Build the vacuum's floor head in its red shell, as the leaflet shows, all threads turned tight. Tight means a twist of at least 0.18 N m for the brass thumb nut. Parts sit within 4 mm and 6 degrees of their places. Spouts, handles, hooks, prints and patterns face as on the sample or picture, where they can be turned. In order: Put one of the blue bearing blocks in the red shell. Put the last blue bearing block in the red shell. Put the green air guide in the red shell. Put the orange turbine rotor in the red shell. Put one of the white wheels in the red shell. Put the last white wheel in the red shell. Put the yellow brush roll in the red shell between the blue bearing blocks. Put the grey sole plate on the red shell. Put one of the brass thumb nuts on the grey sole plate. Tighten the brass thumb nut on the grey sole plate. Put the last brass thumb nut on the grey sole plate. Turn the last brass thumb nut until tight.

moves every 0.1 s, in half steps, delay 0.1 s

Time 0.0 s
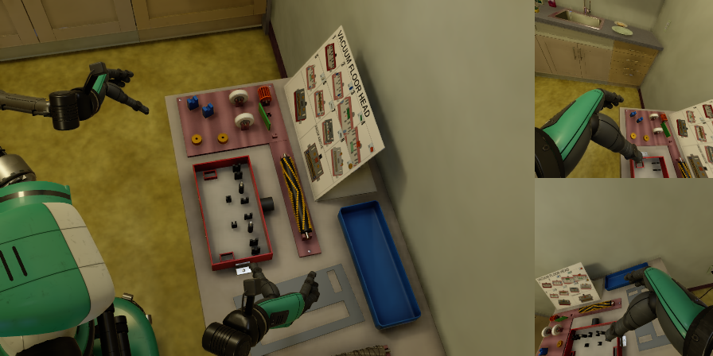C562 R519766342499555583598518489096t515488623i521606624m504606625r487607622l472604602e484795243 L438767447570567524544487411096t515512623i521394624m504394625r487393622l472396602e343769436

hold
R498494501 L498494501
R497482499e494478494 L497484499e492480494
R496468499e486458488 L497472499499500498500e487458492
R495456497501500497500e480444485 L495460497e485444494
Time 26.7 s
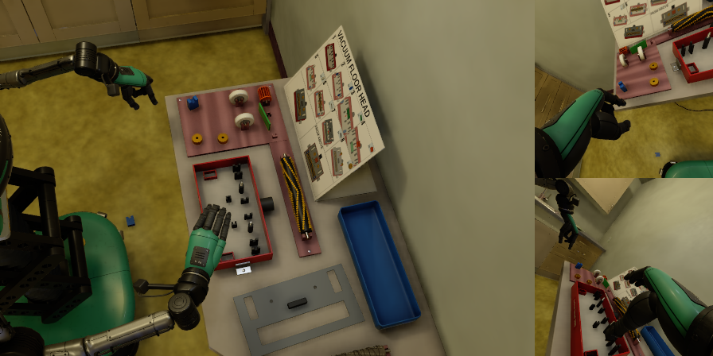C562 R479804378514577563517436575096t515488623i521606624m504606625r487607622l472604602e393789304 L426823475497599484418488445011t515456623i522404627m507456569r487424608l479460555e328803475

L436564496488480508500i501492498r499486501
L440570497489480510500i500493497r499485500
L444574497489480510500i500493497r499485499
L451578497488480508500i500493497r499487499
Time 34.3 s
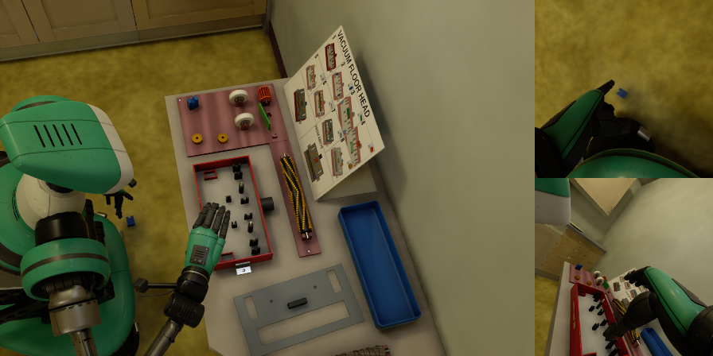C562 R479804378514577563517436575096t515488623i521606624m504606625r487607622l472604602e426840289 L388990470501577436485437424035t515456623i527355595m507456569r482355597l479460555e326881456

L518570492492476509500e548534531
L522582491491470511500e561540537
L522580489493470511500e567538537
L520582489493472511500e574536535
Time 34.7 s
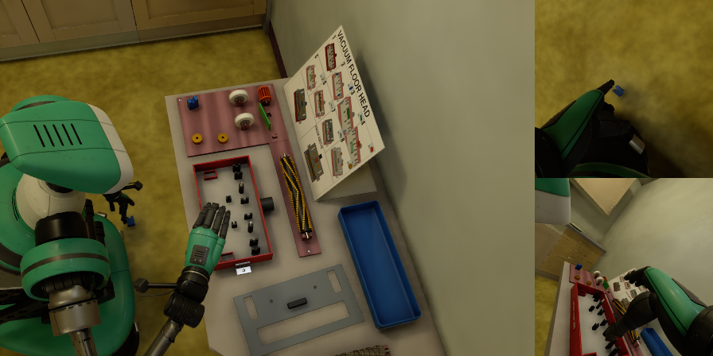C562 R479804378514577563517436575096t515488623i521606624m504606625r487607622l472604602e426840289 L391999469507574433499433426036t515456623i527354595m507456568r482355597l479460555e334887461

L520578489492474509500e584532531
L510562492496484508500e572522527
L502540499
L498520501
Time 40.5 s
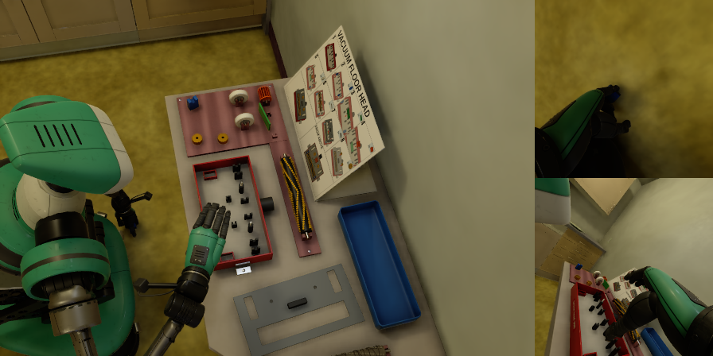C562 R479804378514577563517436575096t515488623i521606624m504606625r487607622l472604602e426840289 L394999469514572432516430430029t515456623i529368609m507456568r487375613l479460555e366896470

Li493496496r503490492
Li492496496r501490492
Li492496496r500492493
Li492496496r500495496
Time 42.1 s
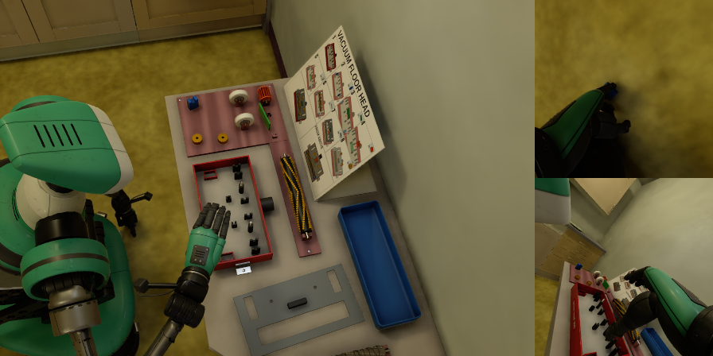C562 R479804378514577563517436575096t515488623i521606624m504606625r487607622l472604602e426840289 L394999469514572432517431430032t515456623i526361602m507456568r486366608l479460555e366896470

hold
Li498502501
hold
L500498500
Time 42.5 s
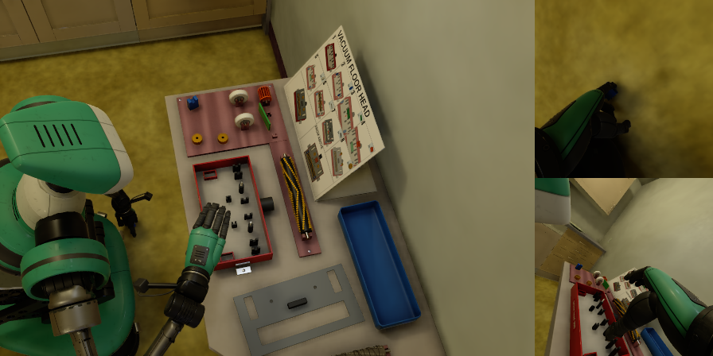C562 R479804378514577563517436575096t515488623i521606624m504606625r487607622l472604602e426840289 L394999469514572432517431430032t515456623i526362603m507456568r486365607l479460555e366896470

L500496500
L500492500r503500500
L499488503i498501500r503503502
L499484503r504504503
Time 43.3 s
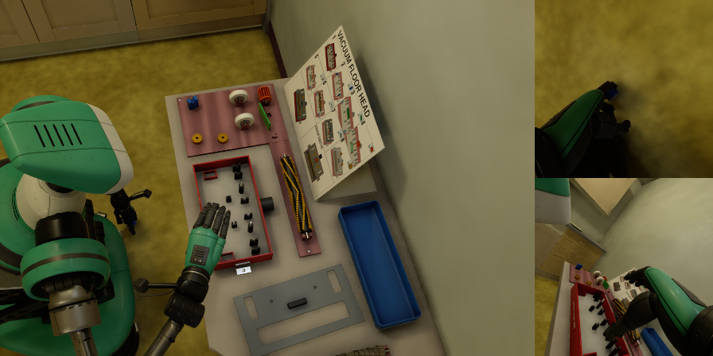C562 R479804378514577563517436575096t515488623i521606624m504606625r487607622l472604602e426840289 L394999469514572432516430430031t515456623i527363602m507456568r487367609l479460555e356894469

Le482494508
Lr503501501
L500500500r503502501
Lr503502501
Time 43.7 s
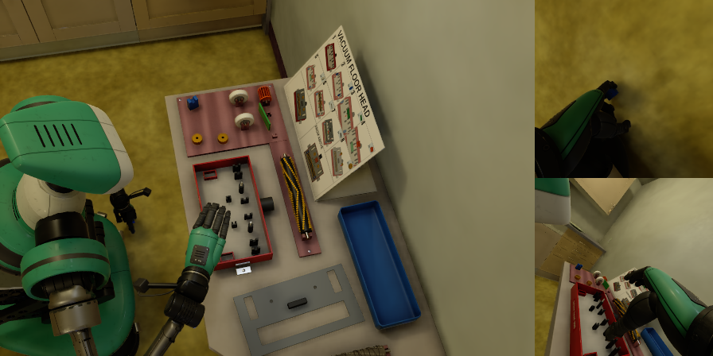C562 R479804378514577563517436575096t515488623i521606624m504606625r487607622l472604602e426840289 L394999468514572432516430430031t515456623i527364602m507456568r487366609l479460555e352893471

Li498501500r503500500
Lr503498499
L500496500
L500484500i498501501
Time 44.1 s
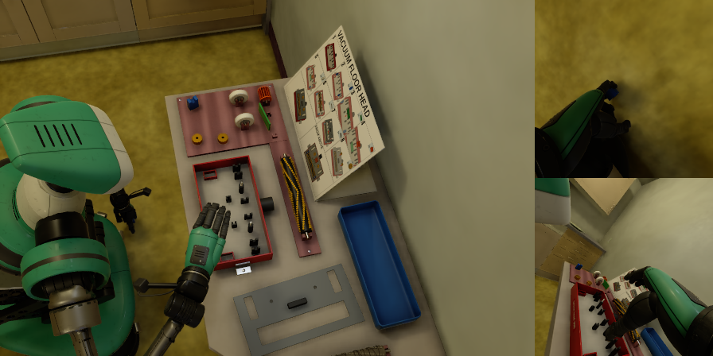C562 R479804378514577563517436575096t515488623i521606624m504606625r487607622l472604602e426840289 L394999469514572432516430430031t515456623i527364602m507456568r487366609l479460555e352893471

L501468502i498502501r503501500
L501450504
L501434504
L503420501500500500500r502498499
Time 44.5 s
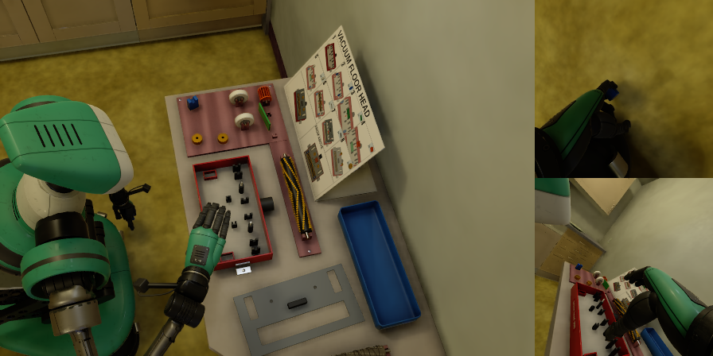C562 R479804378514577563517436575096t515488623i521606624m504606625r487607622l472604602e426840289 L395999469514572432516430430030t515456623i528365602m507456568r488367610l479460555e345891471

L503412501i498500500
L503412503
L503420501r503501501
L503434501
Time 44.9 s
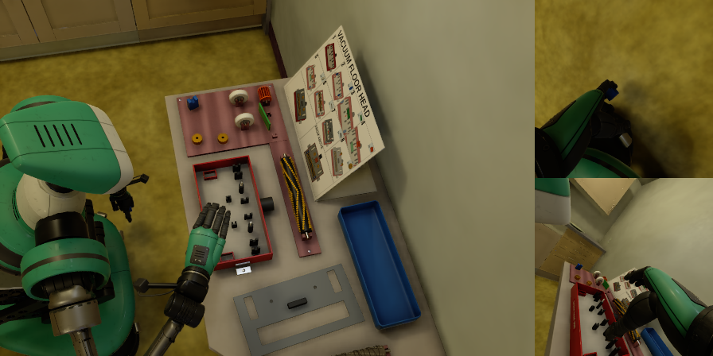C562 R479804378514577563517436575096t515488623i521606624m504606625r487607622l472604602e426840289 L395992469514572432517431430030t515456623i528365602m507456568r488366609l479460555e331884471

L502452499
L502474499i498501500
Lr502499499
hold
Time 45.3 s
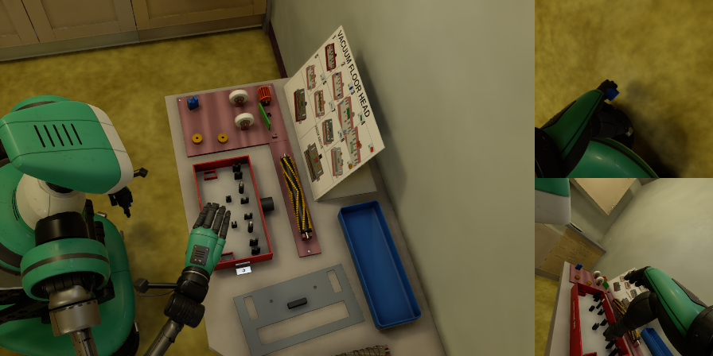C562 R479804378514577563517436575096t515488623i521606624m504606625r487607622l472604602e426840289 L396984469514572432517430430030t515456623i528365602m507456568r488367610l479460555e326881471

Li498501501
hold
R500502500 L500498500
L501494502r502498498
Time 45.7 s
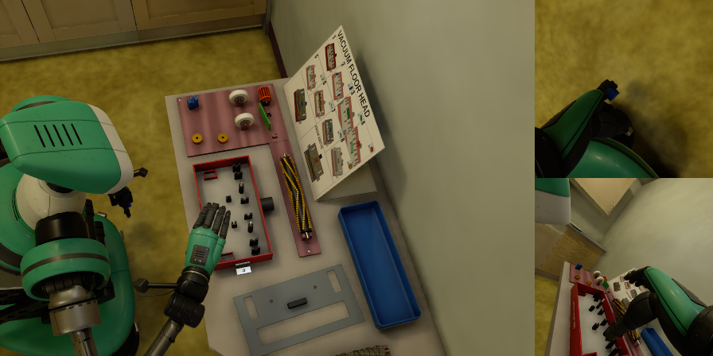C562 R479804378514577563517436575096t515488623i521606624m504606625r487607622l472604602e426840289 L396984469514572432516430430030t515456623i528366602m507456568r488367610l479460555e326881471

Re494496502 L501490502e501492496
L502488499e503488491
Re490492501 L502484499e503486489
R500504500e490494501 L499484498i499501501e501484489
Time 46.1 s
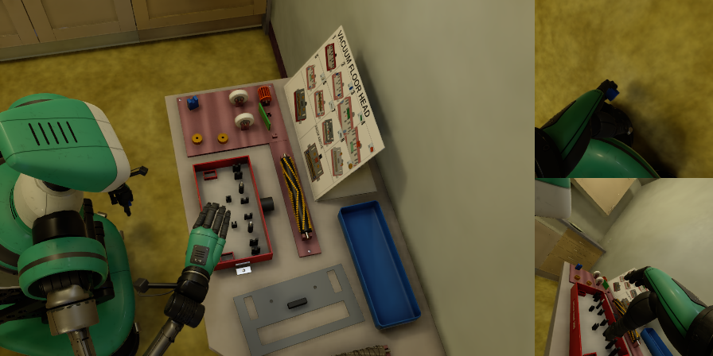C562 R479804378514577563517436575096t515488623i521606624m504606625r487607622l472604602e425839289 L397981469515572432516430430030t515456623i528366602m507456568r488367610l479460555e326879471

Re488492502 L500480500e499480492
Re486490502 L500476500502500499500r502497497e499478492
R500502500e484488503 L500474500e501474489
Re482486504 L500470500i498501500e501472489
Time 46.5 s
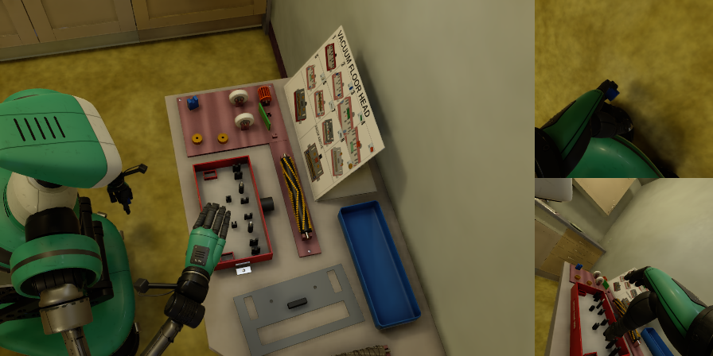C562 R479804378514577563517436575096t515488623i521606624m504606625r487607622l472604602e422838290 L397977469515572432516431430030t515456623i529366603m507456568r488367610l479460555e326875469

Re480482504 L500468500e501470491
Re478482503 L500468500500500500500e501468491
Re476478504 L500464500i498500500e503466491
R499502498e475476506 L500462500e503462491
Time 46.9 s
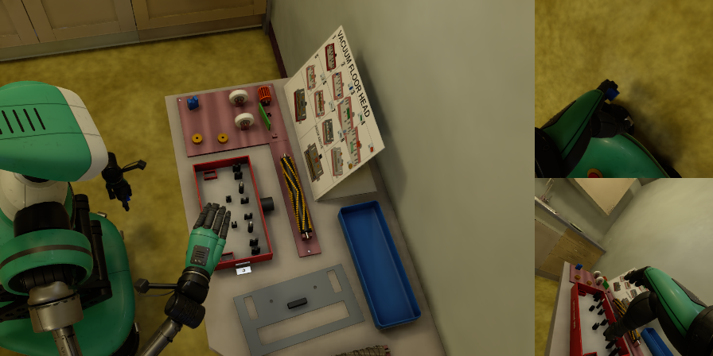C562 R479804378514576563516436575096t515488623i521606624m504606625r487607622l472604602e418834290 L397970469515572432516431430030t515456623i529367602m507456568r488367610l479460555e326869467

R499502498e475474506 L499460498e504460492
Re475472506 L500460500i498501501e504460492
Re477470506 L500458500e502460493
R502502499498502501500e477470506 L500456500e502458493
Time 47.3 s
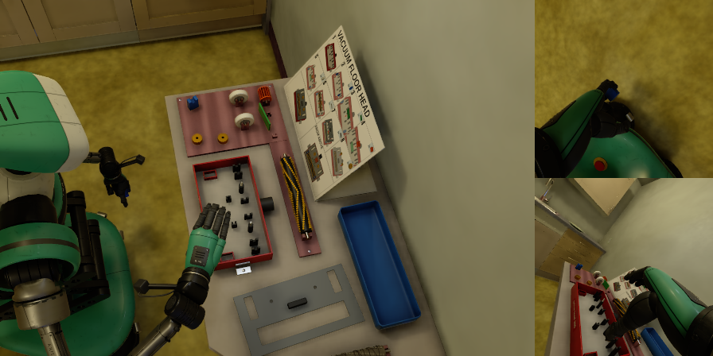C562 R479804378514576563516435575096t515488623i521606624m504606625r487607622l472604602e413829292 L397961470515572432516431430030t515456623i529366602m507456568r488367610l479460555e327860465

Re477470507 L497456499r502496497e501458491
Re477470507 L499454498i498500500e501458491
Re479470507 L499454498e500458494
Re479470507 L500454500r502500500e500458494
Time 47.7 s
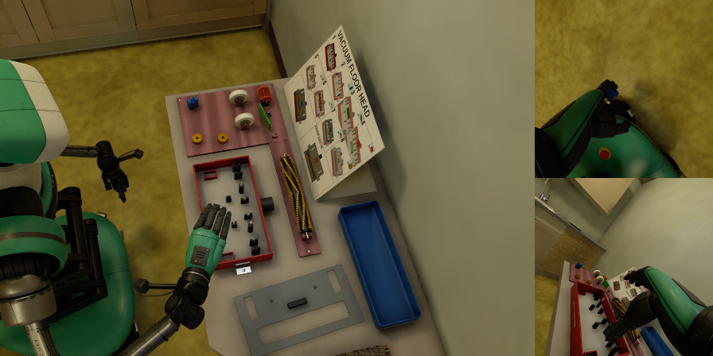C562 R479805378514577563517436575096t515488623i521606624m504606625r487607622l472604602e408822293 L397951469515572432516431430030t515456623i529367602m507456568r488364608l479460555e327851463

Re479468507 L498456501r502502501e500458494
R499500498e481468506 L498458501i499499500r502502502e502458493
Re482470508 L499458498i499499499e502458493
Re484470508 L499458498e503458495
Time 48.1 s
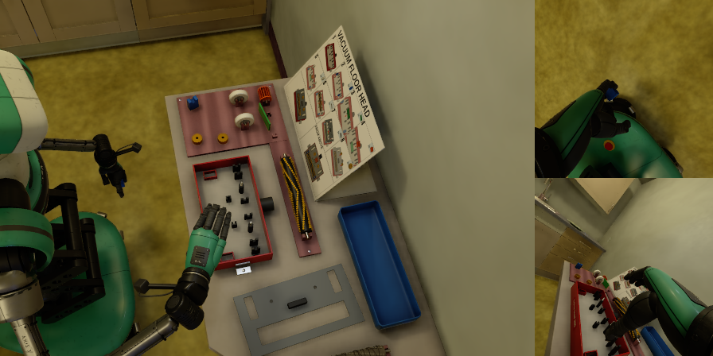C562 R479805378514577563517436575096t515488623i521606624m504606625r487607622l472604602e403816295 L397941469515572432516431430030t515456623i529366602m507456568r488366609l479460555e327842462

Re484468508 L500460500498500501500i498500500e503458495
Re484468509 L500460500e504460494
Re486470509 L500458500r502501500e503458495
Re486468509 L499460498i498501501e501458496
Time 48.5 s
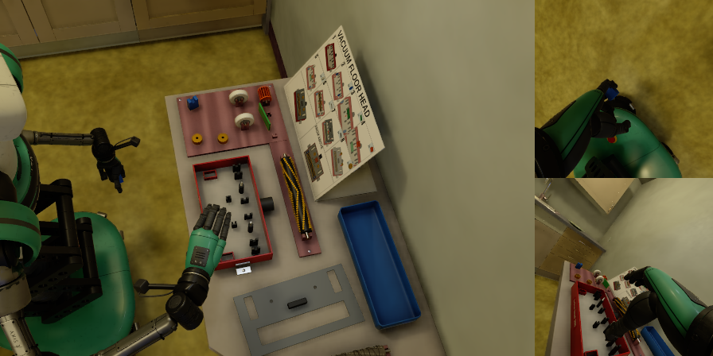C562 R479805378514577563517436575096t515488623i521606624m504606625r487607622l472604602e399809297 L397933469515572432516430430030t515456623i529365601m507456568r488366609l479460555e328833460

Re487468511 L497460499r502500500e503458495
Re487468511 L500460500i499501500e503458495
Re489468510 L498462501e503460495
Re489470510 L500464500e504460494
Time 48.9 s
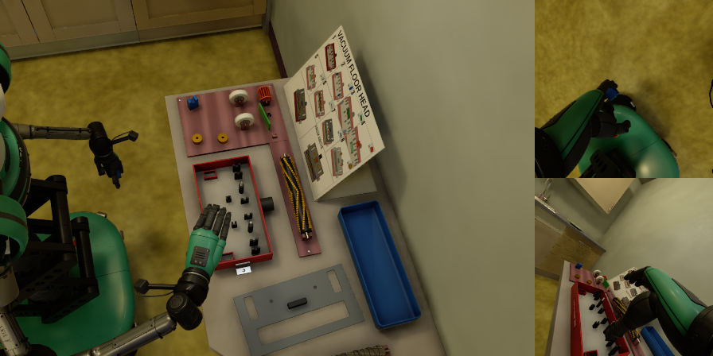C562 R479804378514577563517436575096t515488623i521606624m504606625r487607622l472604602e397802299 L397924469515572432516430430030t515456623i529366602m507456568r488367610l479460555e328824459

R499498498e489470512 L500466500i498500500e505460496
Re491470511 L500466500e506460498
Re492474509 L497470499e503466497
Re494478508 L497472499e503472495
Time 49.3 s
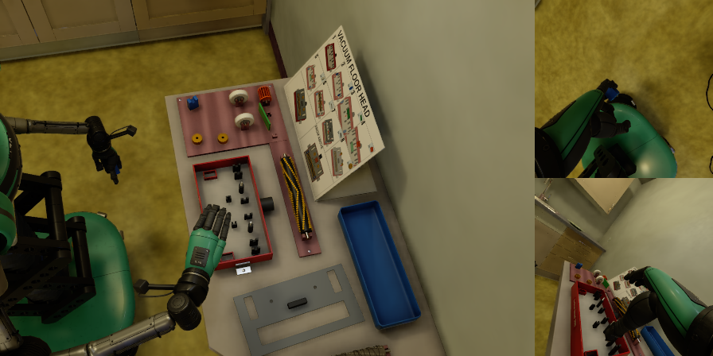C562 R479804378514577563517436575096t515488623i521606624m504606625r487607622l472604602e394796301 L396917469515572432516430430030t515456623i529366601m507456568r488367610l479460555e329815459

Re496482508 L499476498e503476495
Re497482505 L500478500e503478495
Re497484505 L500480500e501482496
R500496500 L500482500e501484496
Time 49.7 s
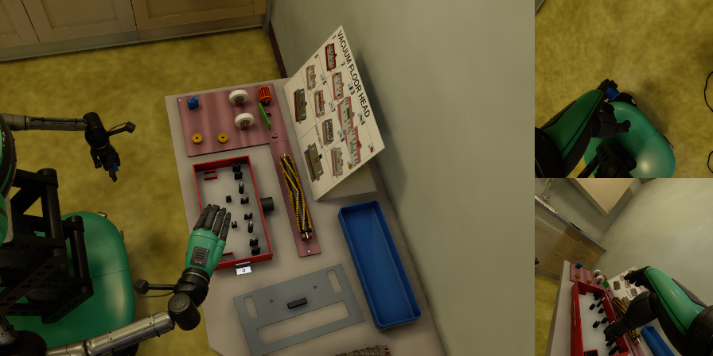C562 R479804378514577563517436575096t515488623i521606624m504606625r487607622l472604602e393792303 L396912469515572432516430430030t515456623i529366601m507456568r488367610l479460555e330810457

L498486501e501488496
L498488501e501490496
L500492500e501494496
Le501498497
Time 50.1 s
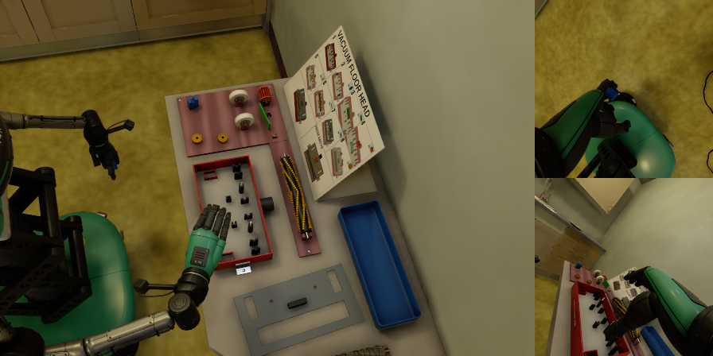C562 R479804378514577563517436575096t515488623i521606624m504606625r487607622l472604602e393789304 L396909469515572432516431430030t515456623i529366601m507456568r488367610l479460555e330806456

L500498500i498501501
hold
hold
hold
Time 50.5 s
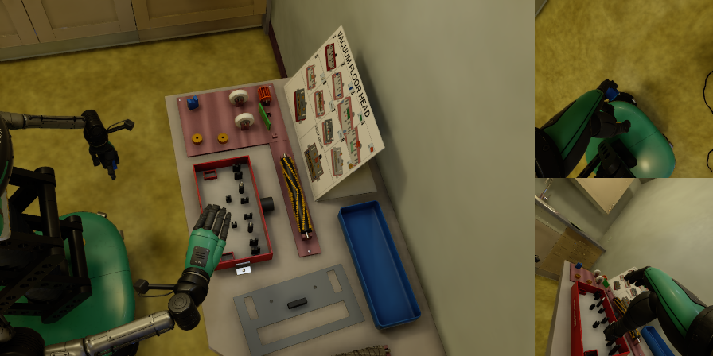C562 R479804378514577563517436575096t515488623i521606624m504606625r487607622l472604602e393789304 L396909469515572432516431430030t515456623i529366602m507456568r488367610l479460555e330806456

L502494499i498500500
L505478503e488498508
L509458508502502499500e476494523
L514438512e466490543
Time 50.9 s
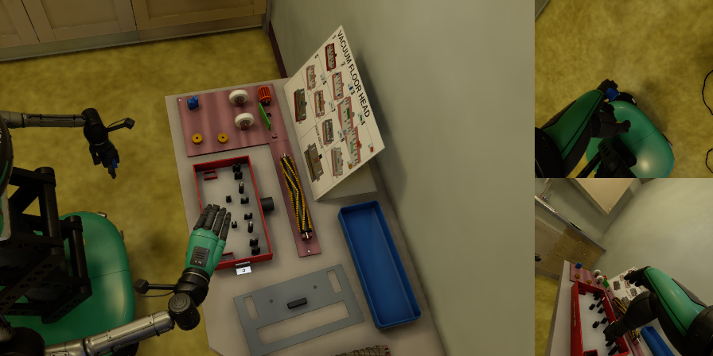C562 R479804378514577563517436575096t515488623i521606624m504606625r487607622l472604602e393789304 L397906469515572432516431430030t515456623i529366602m507456568r488367610l479460555e329806457

L519422513503502497500e462486557
L520416510503504497500e468486544
L522414510501504497500r502499499e478490524
L524416509501504497500e488492514
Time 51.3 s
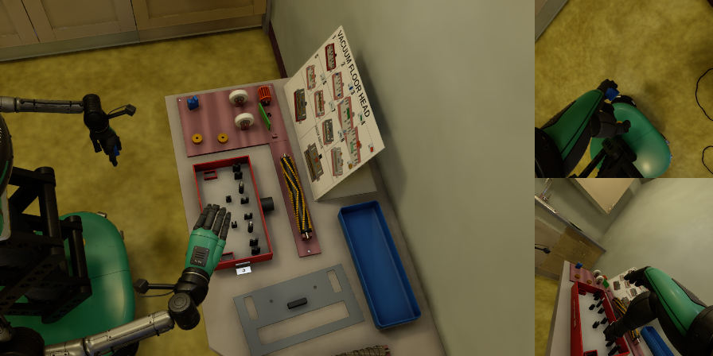C562 R479804378514577563517436575096t515488623i521606624m504606625r487607622l472604602e393789304 L401890472514574434514432428030t515456623i529366602m507456568r488367610l479460555e321804466

L524416509501502497500
L524416509501502497500r502500500
L526416508501504497500
L528416508r503500500
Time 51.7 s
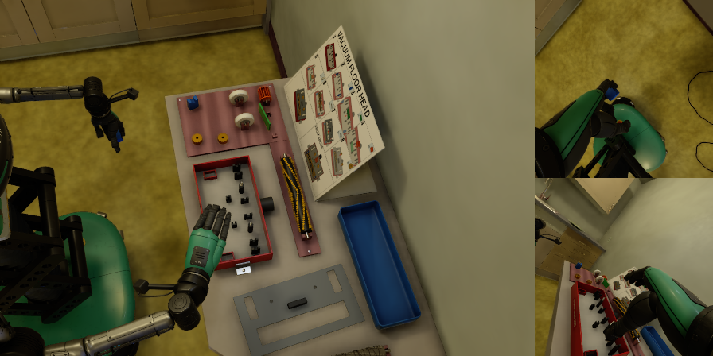C562 R479804378514577563517436575096t515488623i521606624m504606625r487607622l472604602e393789304 L406872473515575435511433426030t515456623i529366602m507456568r488367610l479460555e319802469

L529418505502502499500
L530418503502504499500
L532418502r502500500
L536420501501502502500
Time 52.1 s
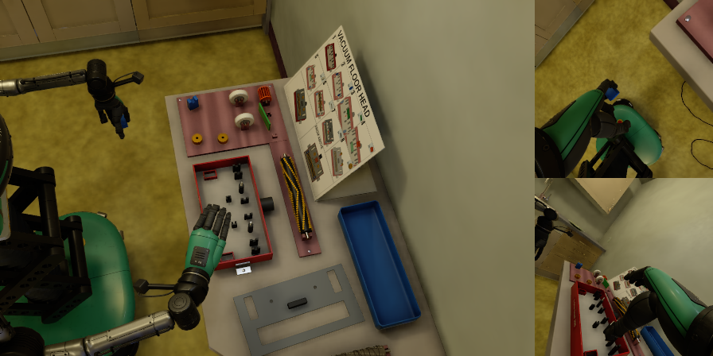C562 R479804378514577563517436575096t515488623i521606624m504606625r487607622l472604602e393789304 L412854474514575436509435425030t515456623i529366601m507456568r489367610l479460555e323803471

L540422500501504502500
L545424496501504502500
L547426495501504504500
L553428493
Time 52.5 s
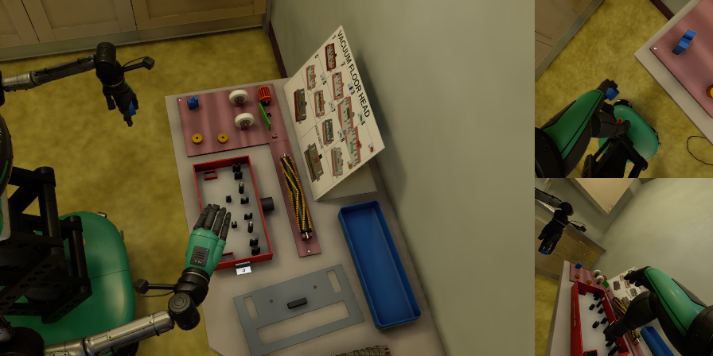C562 R479804378514577563517436575096t515488623i521606624m504606625r487607622l472604602e393789304 L421838474512576437509436424030t515456623i529366601m507456568r489367610l479460555e334804474

L558432491499504504500e581488530
L567440486499504504500e583470561
L572448487501502504500e584454576
L575460486500502506500e587452554
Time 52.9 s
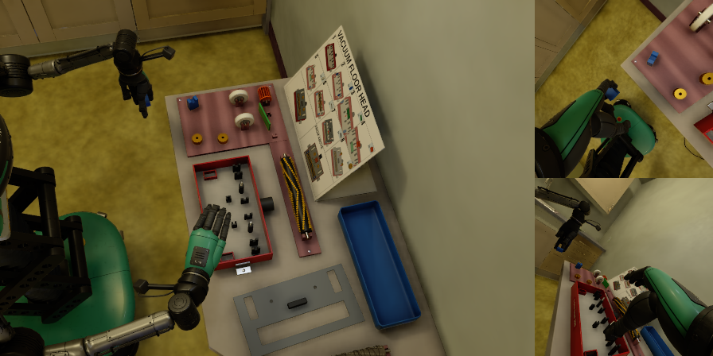C562 R479804378514577563517436575096t515488623i521606624m504606625r487607622l472604602e393789304 L435824472508577437510436423030t515456623i529366601m507456568r489367610l479460555e351801482

L581470484500502506500e591454527
L588482480499504504500e590450517
L590494479499504504500e587444514
L589504481500502506500e583440504
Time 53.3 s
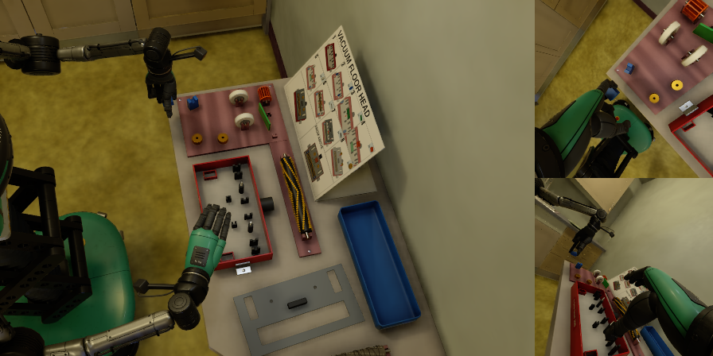C562 R479804378514577563517436575096t515488623i521606624m504606625r487607622l472604602e393789304 L455819468502578437512437423030t515456623i529366601m507456568r489367610l479460555e376787491

L587514484500502506500e582446481
L587522484500502506500e581452459
L584528481500502506500i498501501e579450447
L568528484499502504500e566450451
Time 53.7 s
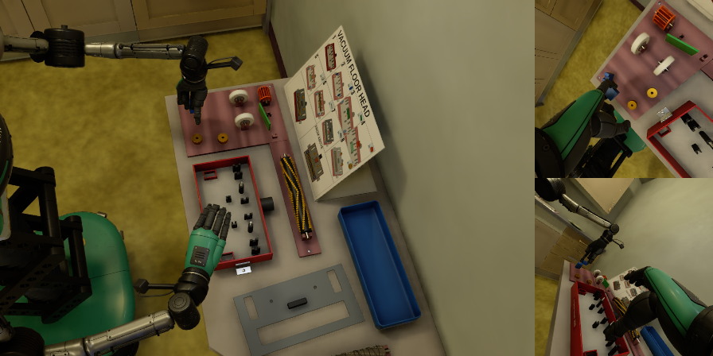C562 R479804378514577562517436575096t515488623i521606624m504606625r487607622l472604602e393789304 L471823466497578437514438423030t515456623i529366601m507456568r489367610l479460555e389778487

L549522488e551456462
L525514494500500500500e527472479
L508504498i498500500
hold
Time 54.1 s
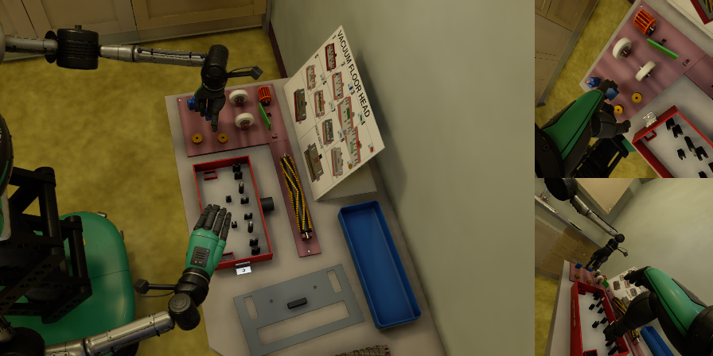C562 R479804378514577563517436575096t515488623i521606624m504606625r487607622l472604602e393789304 L480827464495577437515438423030t515456623i529366602m507456568r489367610l479460555e401768478

L500500500
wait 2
L500500500
hold
L501512502i498501501
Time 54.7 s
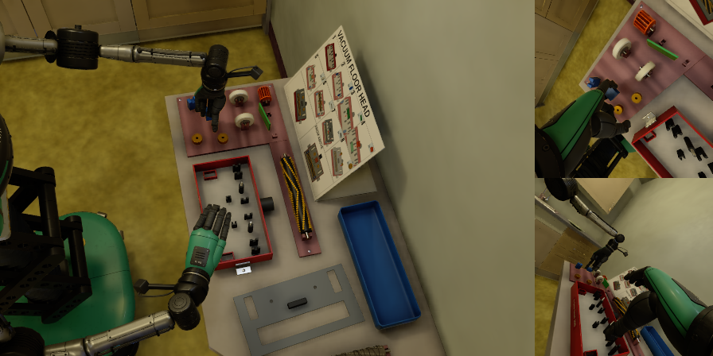C562 R479804378514577563517436575096t515488623i521606624m504606625r487607622l472604602e393789304 L480827464495577437515438423030t515456623i529366601m507456568r489367610l479460555e401768478

L501534502501502502500
L501544502
L502540499i498500500
L500530500500500500500
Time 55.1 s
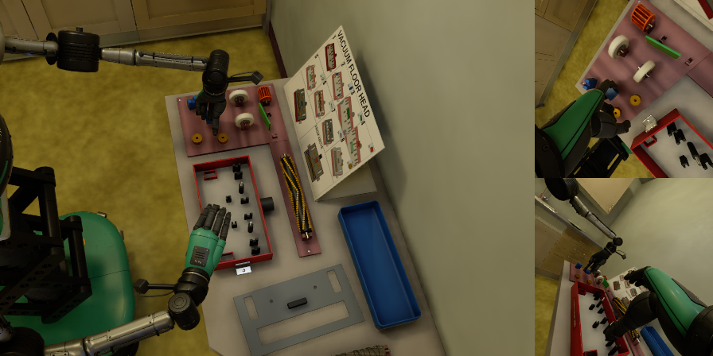C562 R479804378514577563517436575096t515488623i521606624m504606625r487607622l472604602e393789304 L480833465494577437515438423030t515456623i529366602m507456568r489367610l479460555e402768476

L500520500
L500514500
L500508500i498501501
L500504500
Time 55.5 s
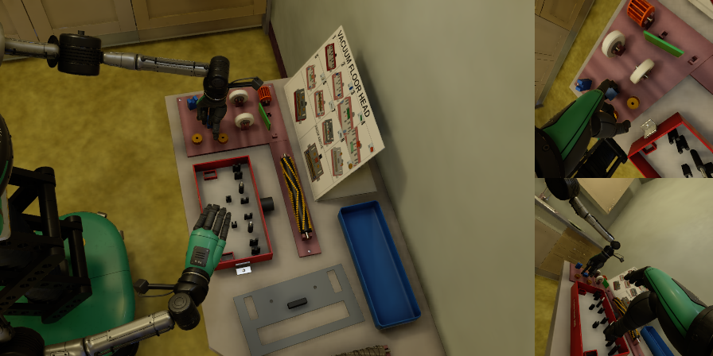C562 R479804378514577563517436575096t515488623i521606624m504606625r487607622l472604602e393789304 L480838465494577437515438423030t515456623i529366601m507456568r489367610l479460555e403768473

hold
Lr501499499
Li498500500
hold
